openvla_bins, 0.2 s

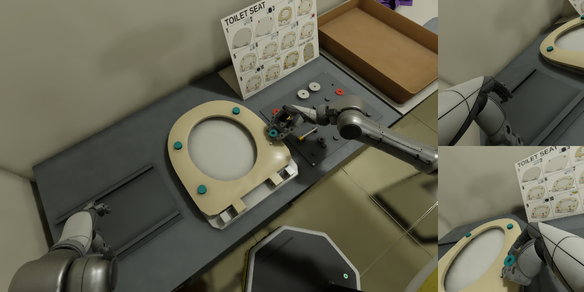R 185 -47 751, -66 66 34, -48 -73 48, 13, tips 15 28 134, 16 67 135, 7 47 71, -11 45 64. L -298 222 585, 5 45 89, 40 81 -43, 83, tips 10 -1 134, 25 -101 135, 7 -101 136, -11 -43 71. Base. Camera 711, -4 -46 -89

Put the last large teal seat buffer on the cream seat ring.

126 130 125 142 139 104 0 128 129 128 128 126 128 128 128 128 128 128 128 128 128 128 128 128 128 206 128 128 128 128 128 128 128 128 128 128 128 128 128 128 128
